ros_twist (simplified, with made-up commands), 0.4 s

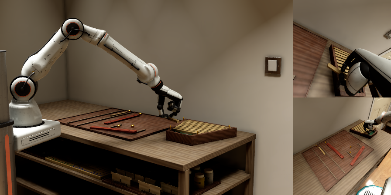R 552 -523 919, 4 -2 -100, 85 -53 4, 0, tips 24 51 155, 26 80 157, 9 64 89, -15 61 79, -31 59 72. Base. Camera -1377 -1425 1414, 87 47 -18, 47 -88 0

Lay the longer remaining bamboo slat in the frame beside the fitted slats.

twist: {linear: {x: -0.045, y: -0.123, z: 0.000}, angular: {x: 0.01, y: -0.03, z: 0.44}}
gripper: {position: 0.000}
thumb: {thumb_x: 0.000, thumb_y: 0.000, thumb_z: 0.000}
index: {index_x: 0.000, index_y: 0.000, index_z: 0.000}
middle: {middle_x: 0.000, middle_y: 0.000, middle_z: 0.000}
ring: {ring_x: 0.000, ring_y: 0.000, ring_z: 0.000}
little: {little_x: 0.000, little_y: 0.000, little_z: 0.000}
cmd_vel: {linear: {x: 0.000, y: 0.000}, angular: {z: 0.000}}
